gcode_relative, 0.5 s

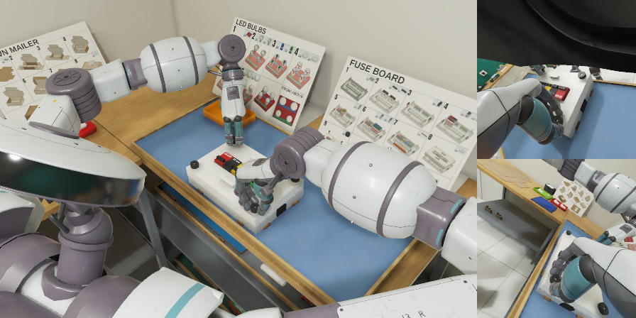R 556 -91 94, -1 -1 -100, 33 94 -1, 14, tips 21 40 153, 35 75 154, 9 74 153. L 781 91 96, 2 -1 -100, 82 58 1, 15, tips 21 -40 153, 34 -75 154, 9 -74 154. Camera -44 -398 824, 66 38 -65, 46 -89 -6

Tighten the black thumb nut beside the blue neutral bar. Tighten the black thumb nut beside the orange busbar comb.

T1 G91 G1 X-1.6 Y-0.3 Z-1.0 A0.4 B0.3 C-8.2 S16.0
T1 M100 (thumb) -1.9 -16.9 4.3
T1 M100 (index) 1.6 8.2 2.2
T1 M100 (middle) -0.4 5.5 1.3
T2 G91 G1 X-0.6 Y0.3 Z-0.5 A-0.1 B0.6 C-13.0 S15.9
T2 M100 (thumb) -2.3 15.7 4.8
T2 M100 (index) 1.2 -9.7 2.4
T2 M100 (middle) 0.2 -5.9 2.2
